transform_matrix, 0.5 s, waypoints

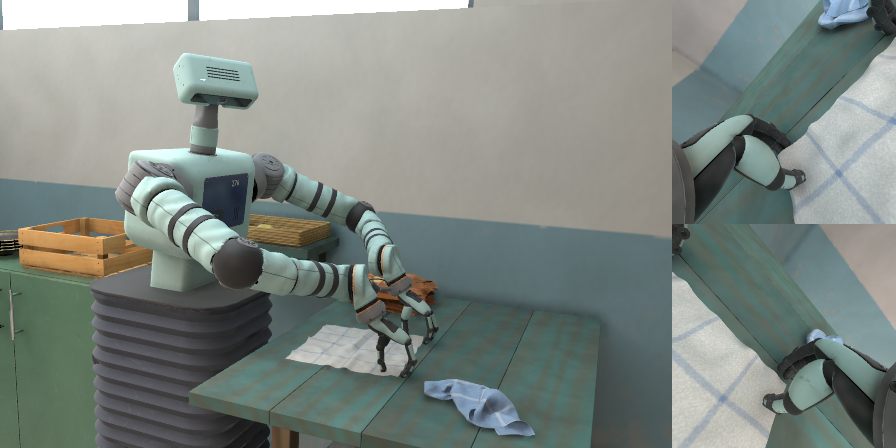R 556 -56 813, -2 0 -100, 100 3 -2, 33, tips 13 17 105, 17 64 105, 3 61 105. L 543 154 813, -3 0 -100, -100 -2 3, 33, tips 13 -17 105, 18 -63 105, 4 -61 105. Base. Camera 926 -1256 1324, -39 91 -16, 92 40 3
right matrix: -0.034 0.999 -0.020 0.556 0.999 0.034 -0.002 -0.056 -0.002 -0.020 -1.000 0.813; gripper: 0.033; thumb: 0.013 0.017 0.105; index: 0.017 0.064 0.105; middle: 0.003 0.061 0.105
left matrix: 0.018 -1.000 -0.026 0.543 -1.000 -0.018 0.000 0.154 0.000 0.026 -1.000 0.813; gripper: 0.033; thumb: 0.013 -0.017 0.105; index: 0.018 -0.063 0.105; middle: 0.004 -0.061 0.105
base: 0.000 0.000 0.000

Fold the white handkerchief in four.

right matrix: -0.034 0.998 -0.051 0.558 0.999 0.033 -0.007 -0.057 -0.005 -0.051 -0.999 0.809; gripper: 0.020; thumb: 0.014 0.025 0.103; index: 0.017 0.057 0.104; middle: 0.004 0.059 0.104
left matrix: 0.018 -0.998 -0.056 0.546 -1.000 -0.018 -0.001 0.154 0.000 0.056 -0.998 0.811; gripper: 0.018; thumb: 0.013 -0.026 0.103; index: 0.018 -0.055 0.104; middle: 0.004 -0.059 0.105
